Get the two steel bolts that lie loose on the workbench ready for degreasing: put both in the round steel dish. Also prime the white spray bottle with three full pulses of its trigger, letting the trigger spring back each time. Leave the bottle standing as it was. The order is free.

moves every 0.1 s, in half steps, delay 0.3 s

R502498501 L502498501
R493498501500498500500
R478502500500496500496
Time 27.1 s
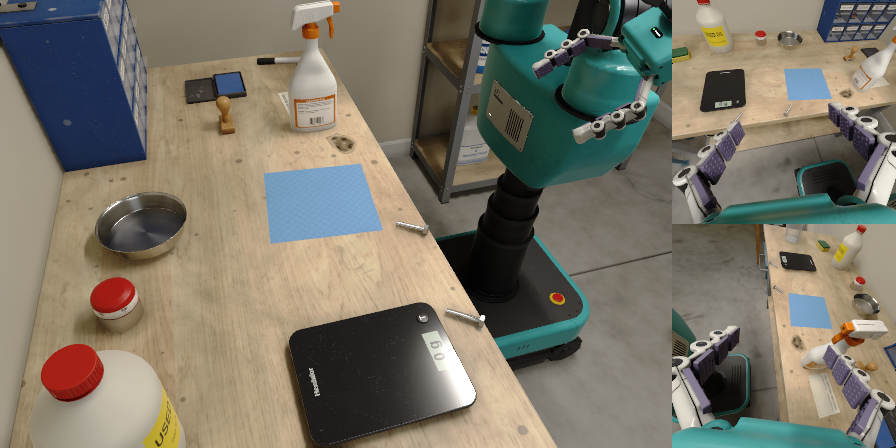C545 R520591507500561421400499499116e609500558 L571591402420559496479477595116e628503493

R451508499498490499500
R418514498496484498482
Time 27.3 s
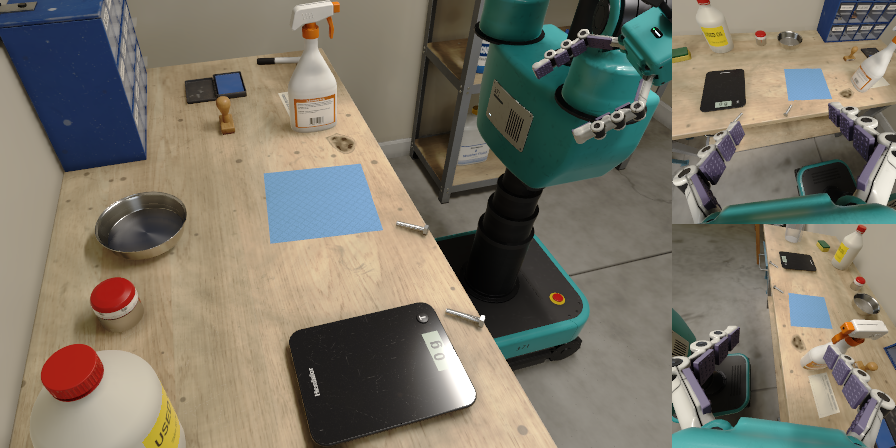C545 R520591507500561421400499499116e608500558 L571592402420559497479477595116e628503493

R392520498496478498500
R377524499496476498490
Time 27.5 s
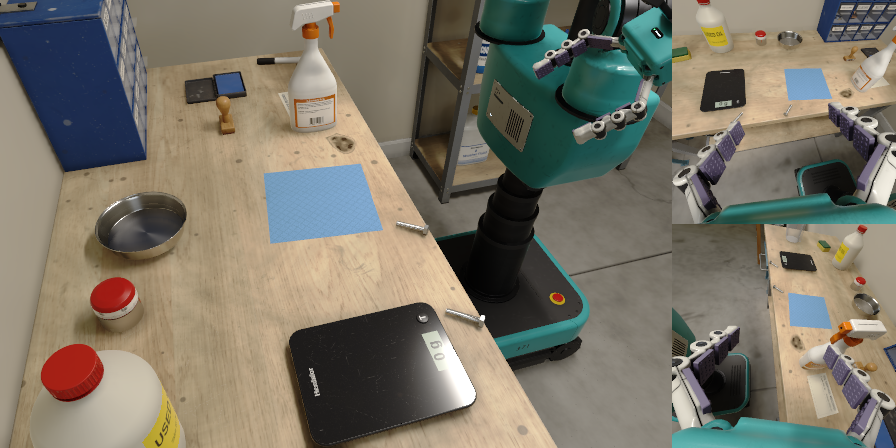C545 R515592507503561421400499495108e603500558 L571591401420559497479477595116e628503493

R375524498496474498500
R380522498496476498500 L504496502
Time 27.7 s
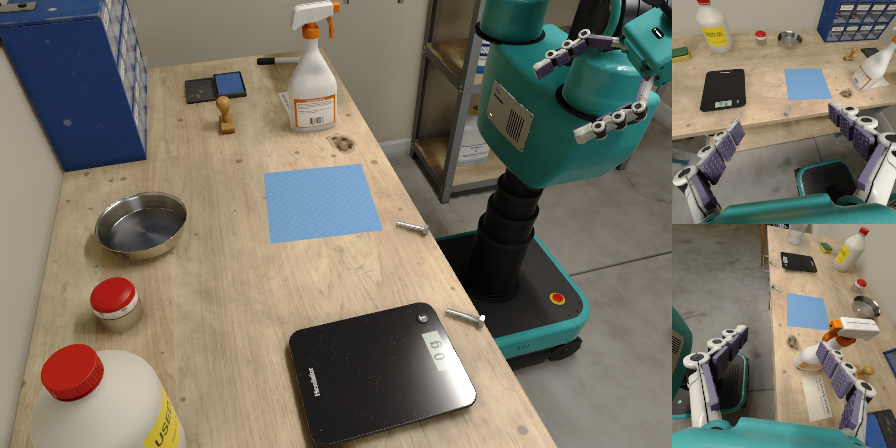C545 R508594506507560420400500491098e590501558 L571592401420559497479477595116e628503493

R399518499496480500500
R425514499497486501500
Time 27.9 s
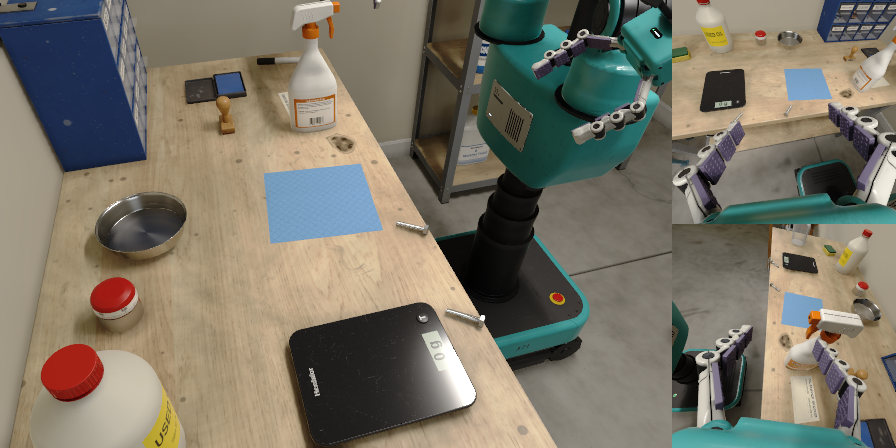C545 R497596506514559420401500483090e575504558 L570592402420560497479477595116e628503493

R454508500497492501500
R480502500500496500500
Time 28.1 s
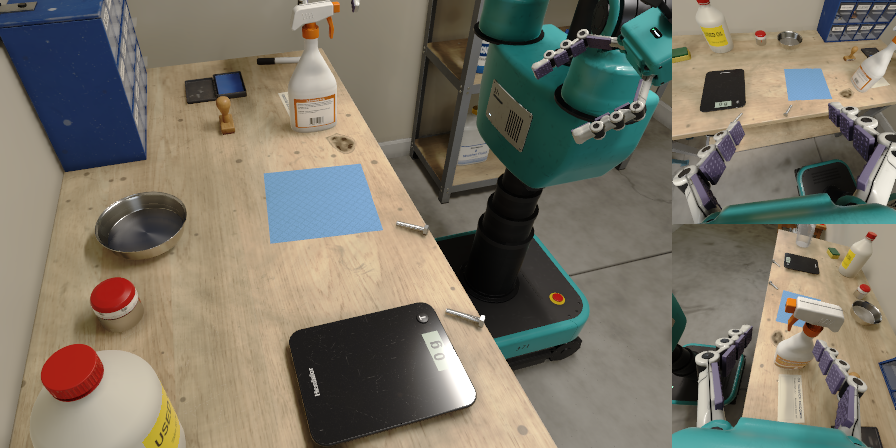C545 R487598506520558421403500476090e563509558 L571591402420560497479477595116e628503493

hold
hold
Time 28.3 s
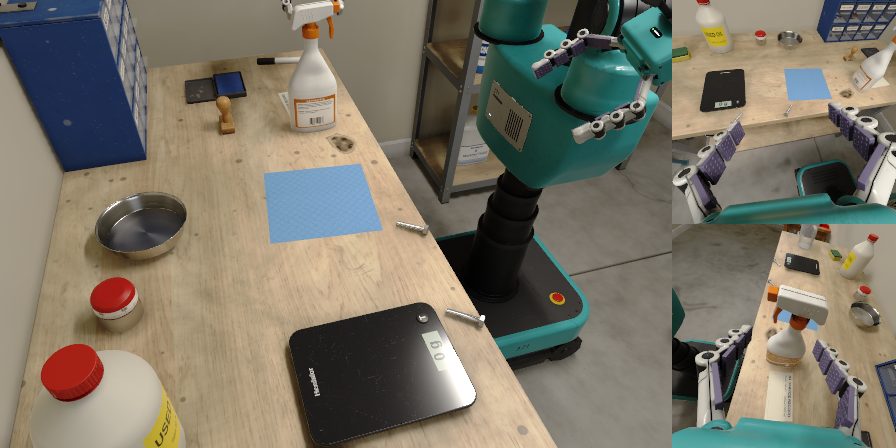C545 R482599506522557421404500473090e558512557 L571591402420560496479477595116e628503493

hold
hold
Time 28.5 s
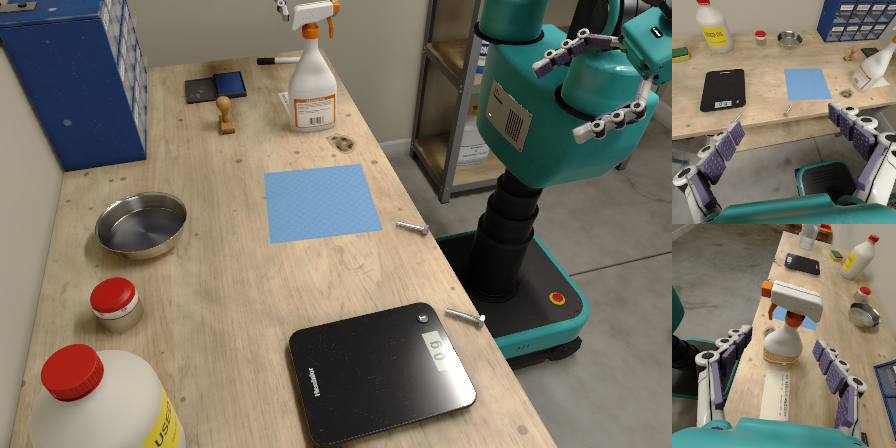C545 R481599506523557421404500472090e556513557 L571591402420560496479477595116e628503493

hold
R502496501
R504494502
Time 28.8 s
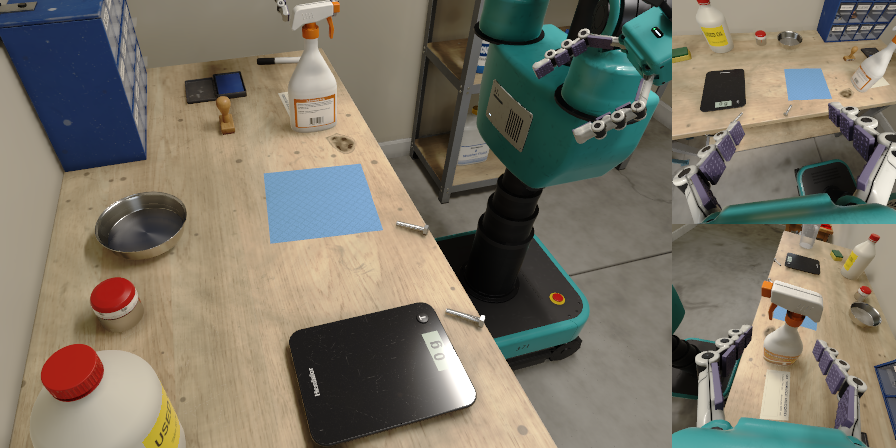C545 R481599506523557421404500472090e557513557 L571591402420560497479477595116e628503493

hold
R504494502
hold
R502496501
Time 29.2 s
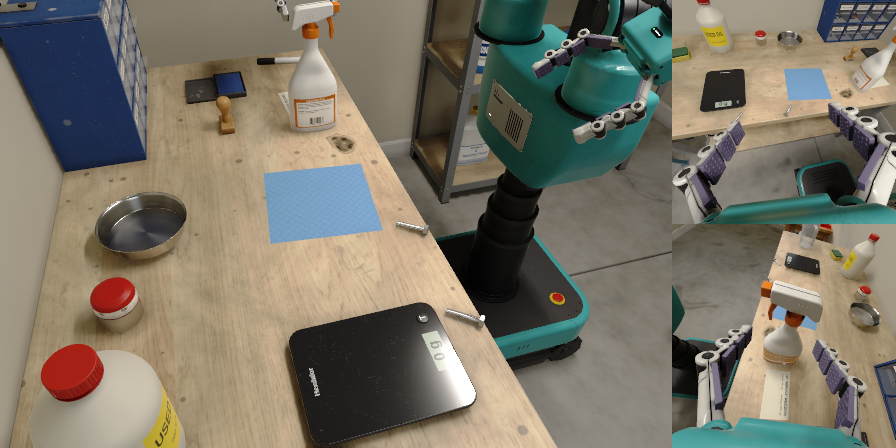C545 R481599506523557421404500472090e557513557 L571591402420560497479477595116e628503493

hold
hold
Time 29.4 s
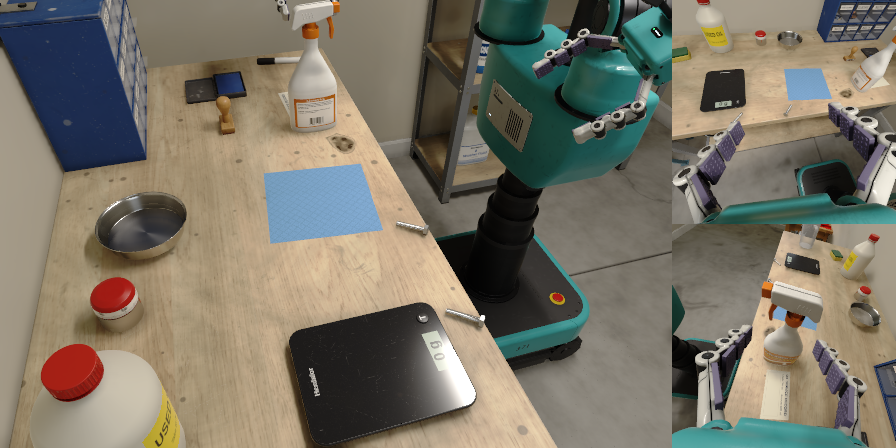C545 R481599506523557421404500472090e557513557 L571591402420560497479477595116e628503493

R502500494
R506508485
R511518468
R516528452499502502492
R518530442
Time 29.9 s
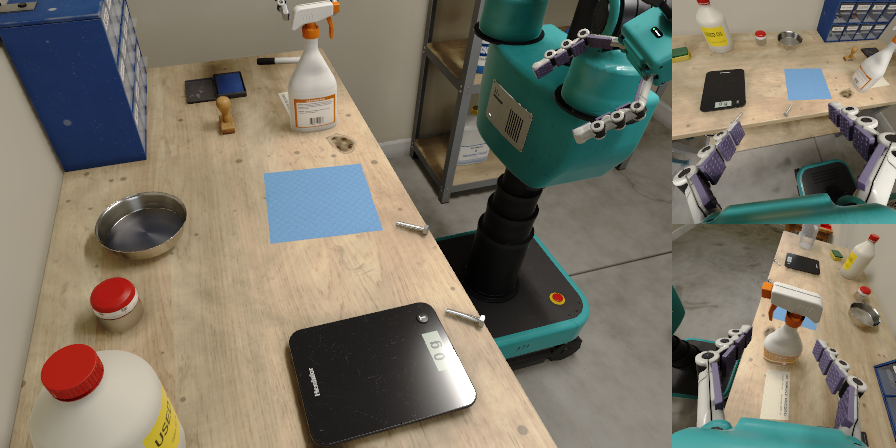C545 R481599506523557421404500472090e557513557 L571591402420560497479477595116e628503493

R518526440499502502484
R516520450500500500500
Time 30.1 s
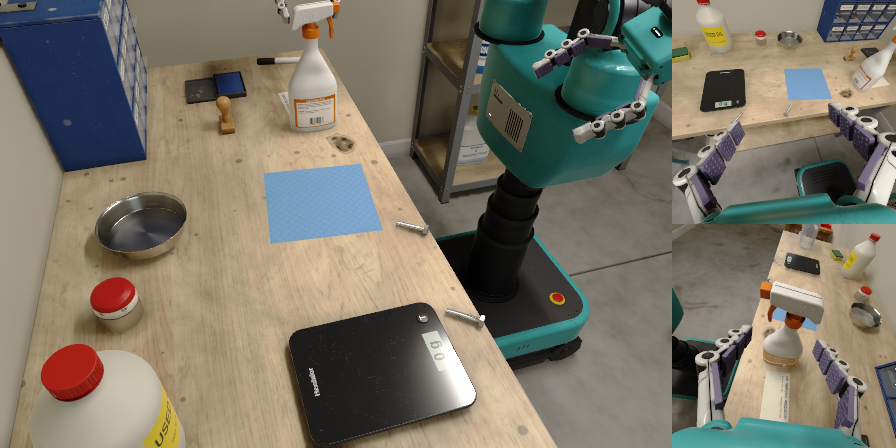C545 R482601503523557421404500472090e556513556 L571591402420560496479477595116e628503493

R512512466
R508506482
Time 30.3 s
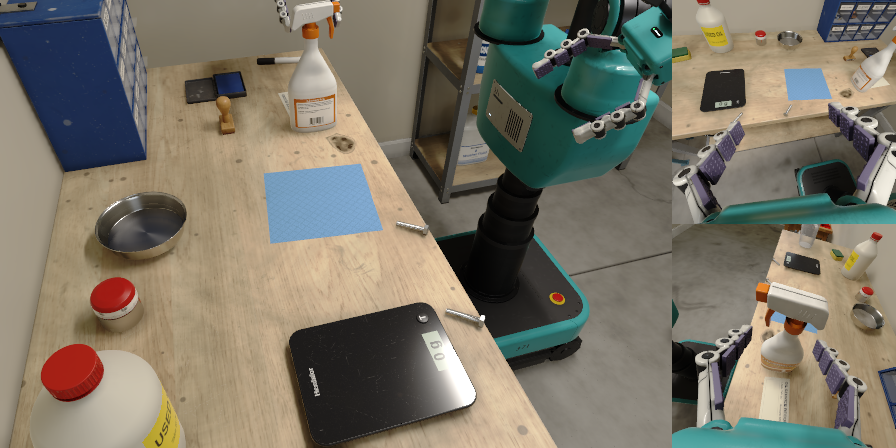C545 R483604498522557421404500473083e556513554 L571591402420560496479477595116e628503493

hold
hold
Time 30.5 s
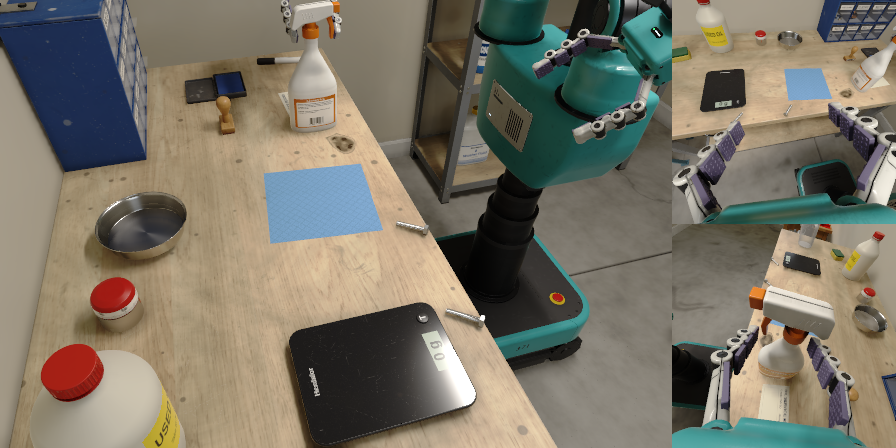C545 R484606493522557421404500473074e555514553 L571591401420560496479477595116e628503493

hold
R496500498500500500466
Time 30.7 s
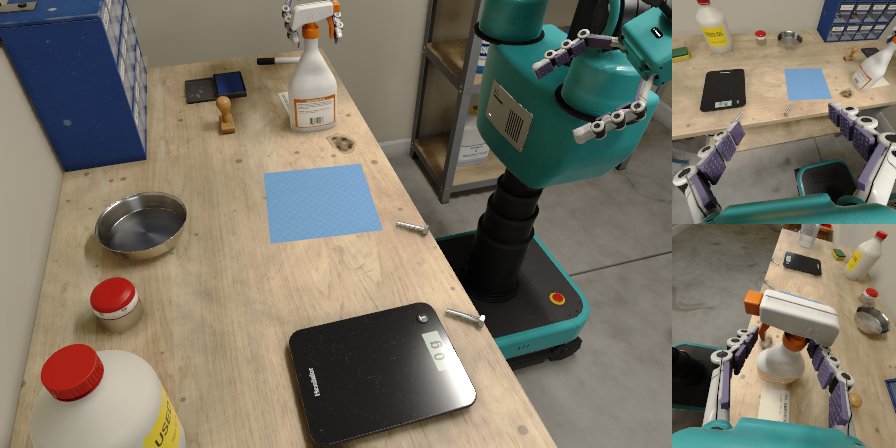C545 R485607492522557421404500473074e555514552 L571591402420560497479477595116e628503493

R493502497500500500462
R493502497
hold
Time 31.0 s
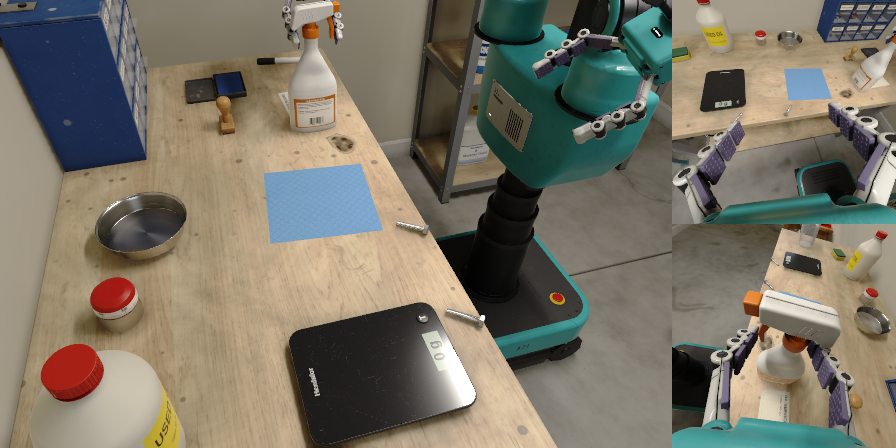C545 R485607492522557421404500473074e555514552 L571591402420560497479477595116e628503493

hold
hold
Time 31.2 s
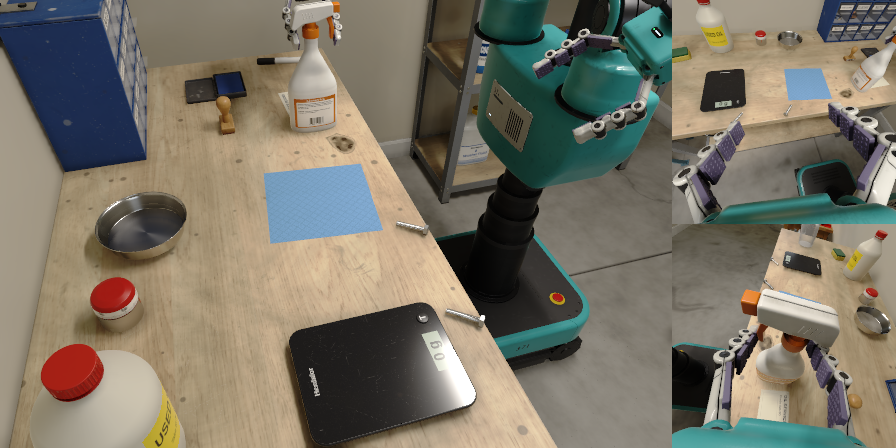C545 R484607491522557421404500473056e554515552 L571591402420560496479477595116e628503493

R502498501
hold
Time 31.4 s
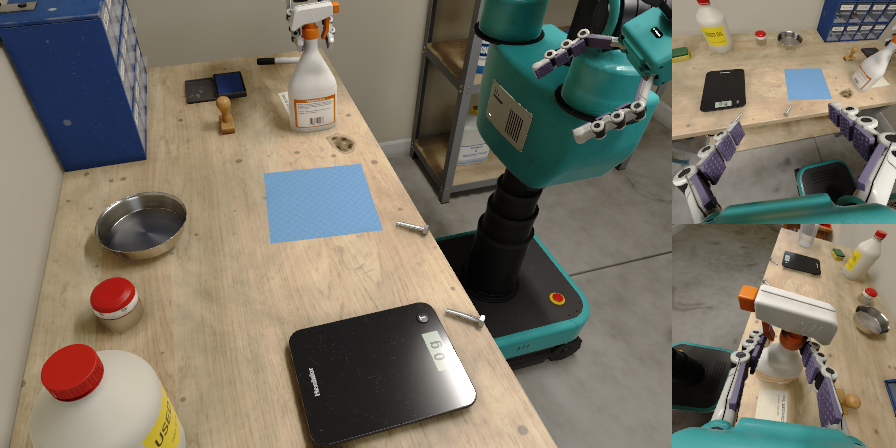C545 R483607491522557421404499473047e554515552 L571591402420560497479477595116e628503493

hold
R507494503501500498520
